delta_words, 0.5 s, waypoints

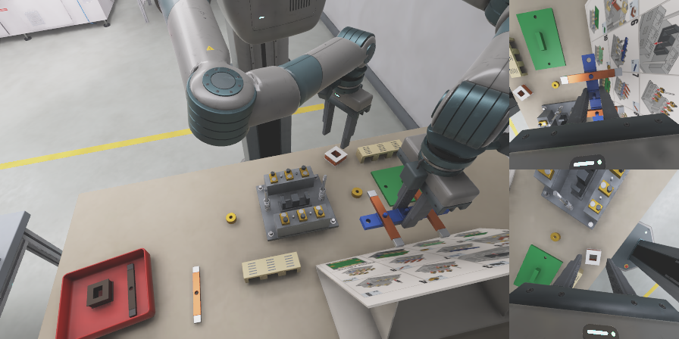R 177 568 562, -1 100 0, -57 0 82, 60. L 257 517 279, 0 100 0, 17 0 -99, 26. Base. Camera 676, -7 78 63, 100 9 0

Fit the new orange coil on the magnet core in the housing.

R right 15 down 81 away 9 ccw 2 L up 1 close 11 B500500500
